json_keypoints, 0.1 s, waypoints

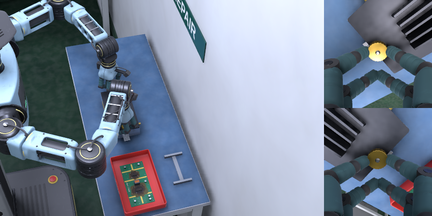R 453 -119 864, 0 0 -100, 66 -76 0, 19, tips 17 -18 129, 19 18 130, -19 5 126, -19 -5 126. L 450 101 865, 0 0 -100, -62 -79 0, 19, tips 20 17 130, 19 -18 131, -19 -5 126, -19 4 126. Base. Camera 254 -1244 2349, 19 61 -77, 96 -26 3
{"right": {"points": [453.6, -119.2, 984.3, 440.5, -104.3, 864.4, 466.3, -134.1, 864.3], "thumb": [17.5, -18.1, 129.5], "index": [18.6, 17.5, 130.3], "middle": [-18.6, 5.1, 125.7], "ring": [-18.6, -4.9, 125.8]}, "left": {"points": [450.3, 100.4, 984.7, 438.2, 85.4, 864.7, 462.3, 116.2, 864.8], "thumb": [19.8, 17.1, 129.8], "index": [18.6, -18.2, 130.9], "middle": [-18.6, -5.5, 126.0], "ring": [-18.6, 4.4, 125.7]}, "base": [0.0, 0.0, 0.000]}

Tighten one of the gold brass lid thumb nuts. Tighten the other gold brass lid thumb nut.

{"right": {"points": [453.4, -120.5, 983.9, 445.2, -111.2, 864.0, 461.1, -129.3, 863.9], "thumb": [18.6, 6.4, 117.7], "index": [18.6, -19.5, 107.3], "middle": [-18.6, -17.8, 110.5], "ring": [-18.6, 18.0, 110.5]}, "left": {"points": [452.9, 101.7, 984.7, 444.1, 93.1, 864.7, 461.5, 111.1, 864.7], "thumb": [18.8, -8.1, 117.2], "index": [18.6, 20.6, 107.0], "middle": [-18.6, 18.2, 110.1], "ring": [-18.6, -18.0, 109.7]}, "base": [0.2, 0.4, 0.000]}
